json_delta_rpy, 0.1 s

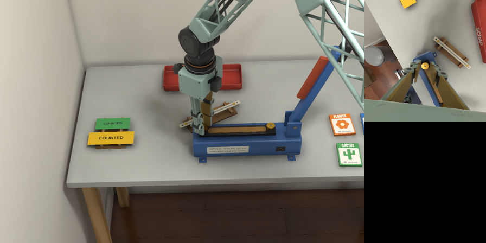R 578 -560 116, 0 0 -100, -53 -85 0, 33. Base. Camera 553 740 1486, 5 -69 -72, -100 -1 -5

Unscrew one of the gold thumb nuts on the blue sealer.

{"arm": {"grip": 0.12}}
